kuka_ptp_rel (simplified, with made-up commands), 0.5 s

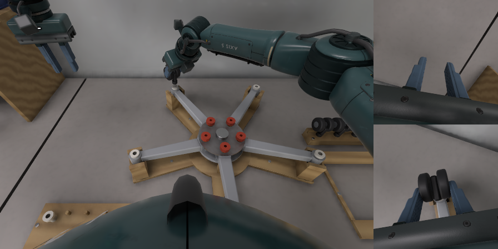R joints 90 5 -97 55 -96 50 18, 667 49 176, 47 34 -81, 59 -81 0, 45. L joints 103 49 -92 76 96 -100 36, 536 330 272, 0 0 -100, -15 99 0, 33. Torso joints 403. Base. Head 0 49. Camera 107 0 528, 65 0 -76, 0 -100 0

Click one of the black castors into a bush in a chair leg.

R: PTP_REL {A1 -3.66, A2 -0.86, A3 -1.22, A4 -2.02, A5 -1.53, A6 -3.20, A7 -0.40}
R: GRIP(33.7)
L: PTP_REL {A1 -0.23, A2 -0.53, A3 -0.10, A4 -1.02, A5 -0.04, A6 0.07, A7 -0.50}
